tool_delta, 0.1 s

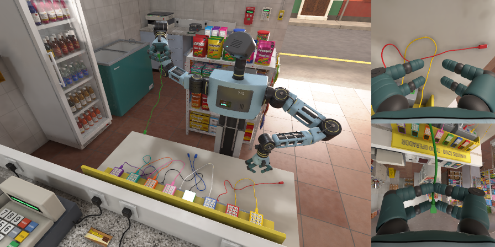R -135 362 1007, -1 57 -82, 100 1 -1, 0, tips 19 -5 108, 19 6 108, -19 11 107, -19 -11 107. L 403 887 723, 0 100 0, 100 0 -1, 27, tips 19 22 109, 19 -22 109, -19 -22 109, -19 22 109. Base. Camera 1013, 0 61 80, 100 0 0

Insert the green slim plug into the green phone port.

R506571516489501494500t500515486i500478476m500479478r500521478 L500500500500500500500t500500501i500500500m500500500r500500500
